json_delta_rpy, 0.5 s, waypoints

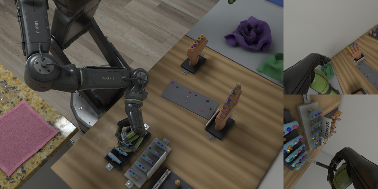R 520 -379 905, -16 -90 -41, 99 -12 -11, 1, tips 17 39 107, 18 56 110, 4 55 115, -10 43 56, -22 42 51. L 522 95 1201, 0 0 -100, -100 0 0, 96, tips 15 12 123, 21 -106 124, 4 -106 125, -13 -107 122, -28 -104 102. Base. Camera 834 -586 1757, -38 40 -84, 77 64 -4

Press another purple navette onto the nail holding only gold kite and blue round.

{"right": {"position": {"x": 0.0, "y": 0.0, "z": -4.0}, "thumb": {"thumb_x": 2.7, "thumb_y": 16.6, "thumb_z": -13.6}, "index": {"index_x": 5.5, "index_y": -21.3, "index_z": -17.5}, "middle": {"middle_x": 0.6, "middle_y": -5.4, "middle_z": -3.3}, "ring": {"ring_x": -0.1, "ring_y": 0.1, "ring_z": -0.3}, "little": {"little_x": 0.4, "little_y": 0.1, "little_z": 0.1}}, "left": {"position": {"x": 0.0, "y": 0.1, "z": -0.2}}, "base": {"forward": -0.6, "left": 0.4, "turn_left": 0.0}}
